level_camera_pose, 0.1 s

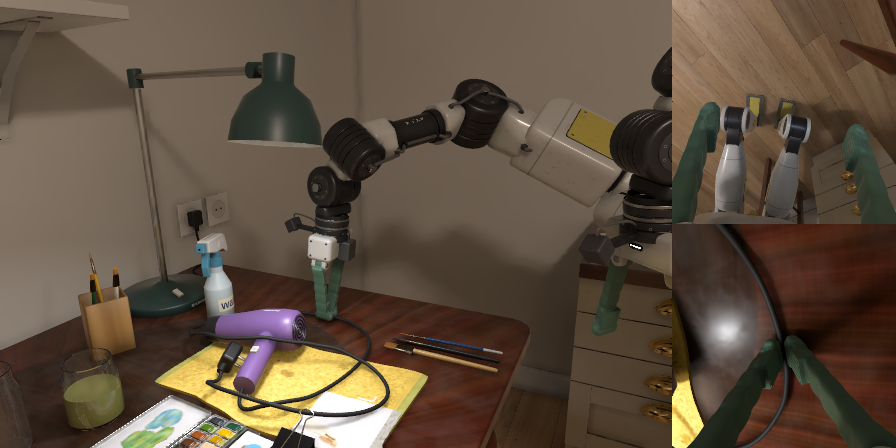R -36 423 893, -10 99 1, 44 4 90, 4. L 362 326 545, 9 100 2, -25 0 97, 124. Camera 441, -1 27 96, 100 4 0
R491606473490599501544504590004 L591582386509600502475500597124

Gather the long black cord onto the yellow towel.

R491600467483599499546509588000 L591581386
